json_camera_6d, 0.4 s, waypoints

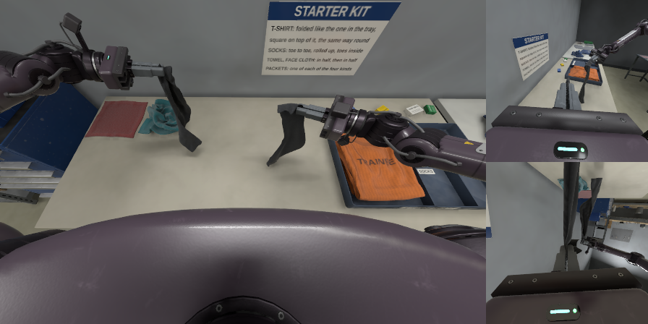R 169 -152 469, -87 -36 33, -44 87 -22, 2. L -228 -250 441, 96 -8 27, 20 87 -44, 3. Base. Head 0 63. Camera 714, 0 -45 -89
{"right": {"position": [0.169, -0.152, 0.469], "rotation": [0.214, 0.334, 0.918, -0.439, 0.873, -0.215], "gripper": 0.002}, "left": {"position": [-0.228, -0.250, 0.441], "rotation": [0.194, -0.478, -0.856, 0.199, 0.874, -0.443], "gripper": 0.003}, "base": [0.000, 0.000, 0.000], "head": [-0.001, 1.100]}

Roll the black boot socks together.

{"right": {"position": [0.198, -0.204, 0.432], "rotation": [0.111, 0.471, 0.875, -0.531, 0.772, -0.348], "gripper": 0.000}, "left": {"position": [-0.223, -0.252, 0.441], "rotation": [0.196, -0.467, -0.862, 0.130, 0.884, -0.449], "gripper": 0.002}, "base": [0.000, 0.000, 0.000], "head": [0.001, 1.099]}
